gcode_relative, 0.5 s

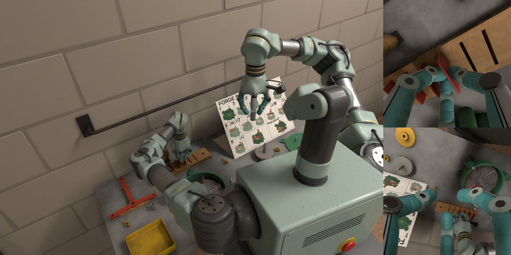R 376 -67 390, 0 0 -100, 0 100 0, 31, tips 0 -24 147, 20 12 147, -20 12 147. L 620 160 44, 6 2 -100, 21 -98 0, 0, tips 0 10 146, 6 -4 146, -5 -4 146. Base. Camera -255 320 876, 78 -20 -59, -32 -94 -10

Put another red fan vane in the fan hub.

T1 G91 G1 X0.0 Y0.0 Z0.0 A0.0 B0.0 C0.0 S32.1
T2 G91 G1 X0.1 Y0.4 Z11.9 A0.0 B0.0 C0.0 S3.4
T2 M100 (middle) 1.2 -0.3 -0.7
